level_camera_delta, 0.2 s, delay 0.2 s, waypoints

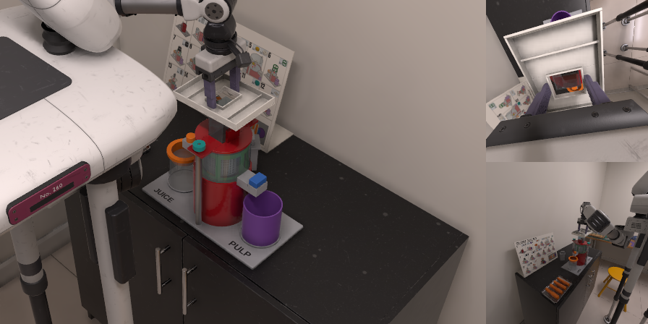R 0 913 1266, 7 100 0, -67 5 -74, 63. Base. Camera 1267, 3 66 75, 100 -5 0

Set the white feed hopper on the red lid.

R500510500500500500492 B499500500
